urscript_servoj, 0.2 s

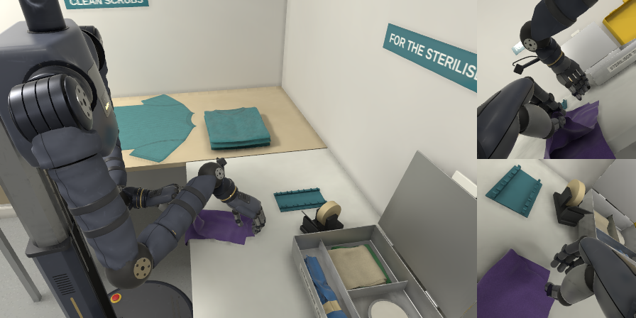R joints 9 21 -43 106 -10 -82 65, 455 -128 899, -2 2 -100, 95 -33 -3, 26, tips 15 26 124, 21 67 125, 4 67 126, -13 68 121, -28 70 110. L joints -3 20 -83 98 -91 -66 102, 290 -55 926, 71 -22 -67, -64 19 -75, 0, tips 15 -38 124, 22 -50 126, 4 -49 125, -12 -47 122, -28 -49 109. Torso joints 880. Base. Camera 236 -794 1611, 23 80 -56, 96 -28 -1
servoj([0.1606, 0.3645, -0.7527, 1.8488, -0.1747, -1.4245, 1.1423]) # right
rq_move(185) # right
set_thumb([0.015, 0.026, 0.124]) # right
set_index([0.021, 0.067, 0.125]) # right
set_middle([0.004, 0.067, 0.126]) # right
set_ring([-0.013, 0.068, 0.121]) # right
set_little([-0.028, 0.070, 0.110]) # right
servoj([-0.0593, 0.3470, -1.4415, 1.7074, -1.5908, -1.1505, 1.7737]) # left
rq_move(255) # left
set_thumb([0.015, -0.038, 0.124]) # left
set_index([0.022, -0.050, 0.126]) # left
set_middle([0.004, -0.049, 0.125]) # left
set_ring([-0.012, -0.047, 0.122]) # left
set_little([-0.028, -0.049, 0.109]) # left
set_torso([0.880])
set_base([0.000, 0.000, 0.0000])

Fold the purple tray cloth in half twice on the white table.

servoj([0.1326, 0.3485, -0.7441, 1.8569, -0.2302, -1.4616, 1.1966]) # right
rq_move(184) # right
set_thumb([0.015, 0.025, 0.124]) # right
set_little([-0.028, 0.070, 0.109]) # right
servoj([-0.0586, 0.3446, -1.4414, 1.7041, -1.5908, -1.1501, 1.7752]) # left
set_thumb([0.016, -0.046, 0.122]) # left
set_index([0.021, -0.043, 0.122]) # left
set_middle([0.004, -0.048, 0.124]) # left
set_little([-0.028, -0.050, 0.109]) # left
set_base([0.000, 0.000, -0.0001])
